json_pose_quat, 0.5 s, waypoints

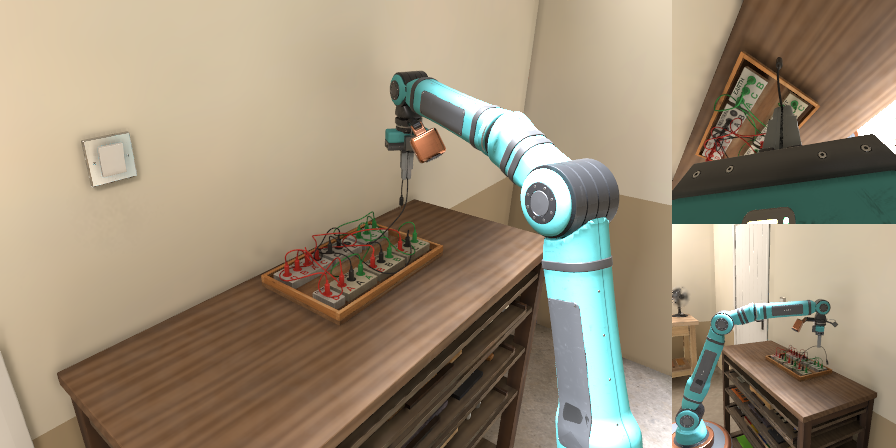R 795 -142 203, 0 0 -100, -44 -90 0, 1. Base. Camera -187 695 632, 77 -48 -41, -54 -84 -1
{"arm": {"position": [0.795, -0.142, 0.203], "rotation": [0.000, 0.974, -0.228, 0.002], "gripper": 0.001}, "base": [0.000, 0.000, 0.000]}

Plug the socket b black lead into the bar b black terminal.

{"arm": {"position": [0.693, -0.167, 0.268], "rotation": [-0.001, 0.942, -0.336, 0.001], "gripper": 0.000}}
